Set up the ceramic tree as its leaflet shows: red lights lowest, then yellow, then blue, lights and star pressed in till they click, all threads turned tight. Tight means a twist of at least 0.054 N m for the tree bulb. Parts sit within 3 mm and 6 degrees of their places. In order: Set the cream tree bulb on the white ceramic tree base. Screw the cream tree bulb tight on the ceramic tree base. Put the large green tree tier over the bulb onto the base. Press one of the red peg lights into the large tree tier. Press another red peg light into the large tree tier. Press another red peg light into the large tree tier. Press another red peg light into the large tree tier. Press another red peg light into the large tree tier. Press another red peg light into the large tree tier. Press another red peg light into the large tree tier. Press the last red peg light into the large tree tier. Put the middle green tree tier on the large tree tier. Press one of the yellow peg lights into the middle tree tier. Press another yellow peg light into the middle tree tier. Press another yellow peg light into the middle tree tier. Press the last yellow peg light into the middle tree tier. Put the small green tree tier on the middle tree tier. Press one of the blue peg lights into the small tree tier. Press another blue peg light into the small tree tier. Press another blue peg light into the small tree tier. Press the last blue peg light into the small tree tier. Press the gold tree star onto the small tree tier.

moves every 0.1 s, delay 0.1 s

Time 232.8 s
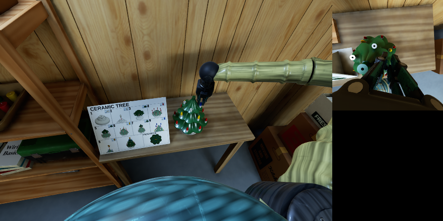C549 R550655400507597523596500473011e650569336 E481549

R500502500
R501500500
R502499499
R502499499501500500510
R501500499500500500507
hold
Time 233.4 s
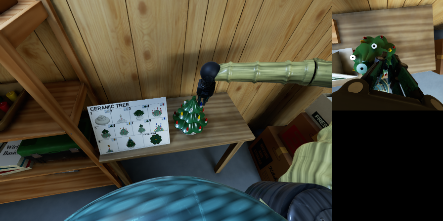C550 R551655400506597524596500473019e651569334 E481549

hold
R499499500
hold
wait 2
R499489500
R498476500500500500506
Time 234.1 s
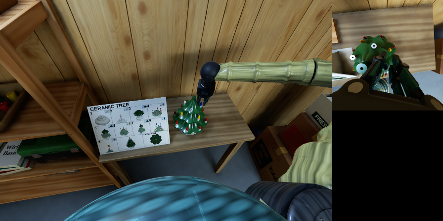C550 R550655400506597523596500473018e651569334 E481549

R489467502499499500500
R477466506497497500500
R463478510495496501500e473486528
R453492513494495501500e465489536
R450504514495495501500
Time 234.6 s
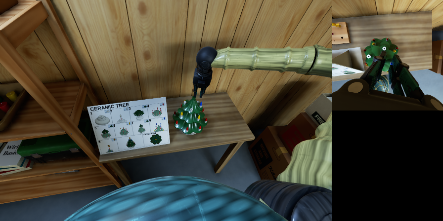C549 R541640403505598519597500477018e645563340 E481549

R449511514496495501500
R450516512496495501500
R450517512496495501500
R451519512497495501500
R452519512497496501500e454508528
